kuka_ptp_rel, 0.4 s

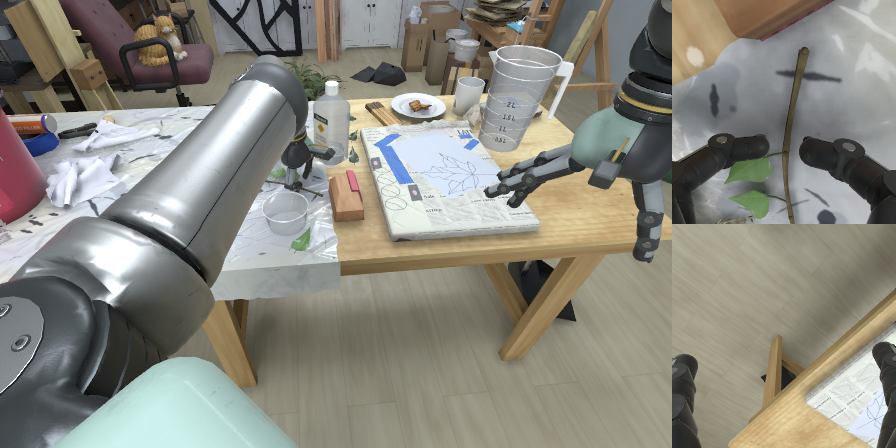R joints 133 -4 -122 73 -71 51 73, 559 26 287, 0 0 -100, 0 100 0, 126, tips 0 -76 145, 23 102 129, 0 74 147, -23 102 129. L joints 96 21 123 41 63 23 -142, 642 596 25, 15 5 -99, -95 -27 -16, 19, tips 0 19 129, 23 -101 130, 0 -17 131, -23 -103 129. Torso joints 665. Camera 120 55 595, 56 46 -70, 63 -77 0

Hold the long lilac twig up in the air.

L: PTP_REL {A1 -1.23, A2 0.50, A3 0.72, A4 -1.33, A5 -0.55, A6 -0.07, A7 0.38}
L: GRIP(19.6)
